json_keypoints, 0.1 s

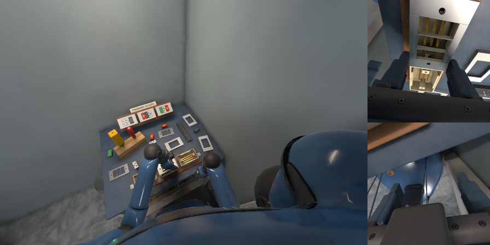R 271 -200 24, 0 0 -100, 0 -100 0, 94. L 380 -34 75, 6 -34 -94, 99 15 1, 63. Base. Camera 103 -22 776, 60 -18 -78, -28 -96 0
{"right": {"points": [270.5, -200.4, 144.1, 270.5, -143.4, 24.1, 270.5, -257.4, 24.1]}, "left": {"points": [373.1, 6.4, 187.7, 421.0, -27.9, 75.2, 339.1, -40.5, 74.7]}, "base": [0.0, 0.0, 0.000]}

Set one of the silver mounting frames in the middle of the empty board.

{"right": {"points": [270.6, -200.3, 144.1, 270.5, -143.3, 24.1, 270.5, -257.3, 24.1]}, "left": {"points": [372.9, 5.3, 185.5, 415.9, -29.7, 73.0, 343.8, -40.7, 72.5]}, "base": [0.1, -0.1, 0.000]}
